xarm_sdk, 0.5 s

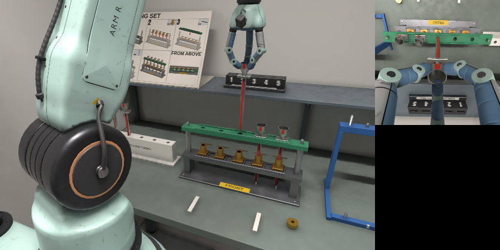R 481 -138 406, 1 0 -100, 48 88 0, 21, tips 0 -18 146, 16 9 145, -16 9 146. Base. Camera -235 -282 558, 82 37 -42, 40 -92 -3
arm.set_servo_cartesian([480.8, -137.9, 406.3, 179.8, 0.5, 151.3])
arm.set_gripper_position(125)
arm.move_thumb(0.0, -18.4, 145.7)
arm.move_index(15.7, 8.9, 145.3)
arm.move_middle(-16.4, 9.5, 145.6)
base.move(0.0, 0.0, 0.0)

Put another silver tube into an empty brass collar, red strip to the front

arm.set_servo_cartesian([480.9, -139.1, 395.7, 179.8, 0.5, 151.3])
arm.set_gripper_position(36)
arm.move_thumb(0.0, 6.8, 131.2)
arm.move_index(-13.5, -8.9, 123.3)
arm.move_middle(14.0, -10.2, 122.6)
